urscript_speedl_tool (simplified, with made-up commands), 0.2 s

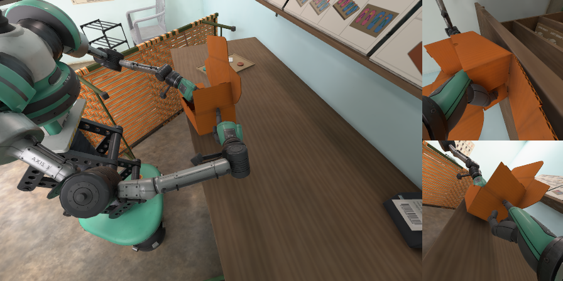R 19 496 444, -4 88 47, -8 -48 88, 0, tips 39 81 88, 20 147 92, 5 39 66, -10 37 61, -21 37 56. L -46 525 711, 84 51 19, -25 5 97, 0, tips 16 -42 123, 21 -57 124, 5 -51 122, -14 -80 123, -28 -83 109. Base. Camera 1369, -3 75 66, 100 4 0

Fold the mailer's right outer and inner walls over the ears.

right: speedl(in_tool([0.012, 0.027, -0.008, -0.17, 0.01, -0.06]), a=5)
right: rq_move(158)
right: set_thumb([-0.103, -0.303, 0.142])
right: set_index([0.017, -0.360, 0.107])
right: set_middle([-0.005, 0.226, 0.256])
right: set_ring([-0.020, 0.264, 0.271])
right: set_little([-0.019, 0.129, 0.233])
left: speedl(in_tool([0.000, 0.000, 0.000, 0.00, 0.00, 0.00]), a=5)
left: rq_move(255)
left: set_thumb([0.000, 0.000, 0.000])
left: set_index([0.000, 0.000, 0.000])
left: set_middle([0.000, 0.000, 0.000])
left: set_ring([0.000, 0.000, 0.000])
left: set_little([0.000, 0.000, 0.000])
set_base([0.001, 0.000, -0.01])
